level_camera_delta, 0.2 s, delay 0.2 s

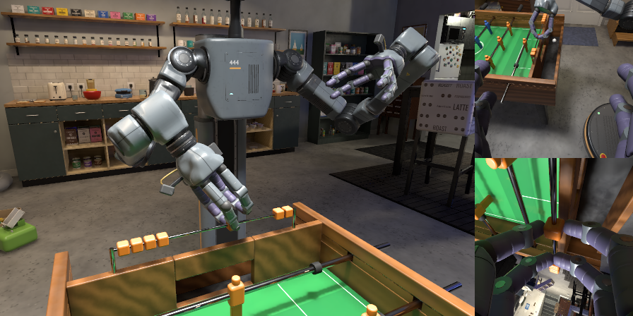R -1 301 621, 58 81 -3, -41 32 86, 19, tips 22 -18 175, 22 20 176, -22 7 172, -22 -8 172. L 343 57 933, -73 50 -46, -52 3 85, 151, tips 22 88 176, 22 -88 176, -22 -88 176, -22 88 176. Camera 1236, 0 27 96, 100 0 0

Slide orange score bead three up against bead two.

R569499533500500499485t500505498i500490497m500501500r500499501 L500500500500500500500
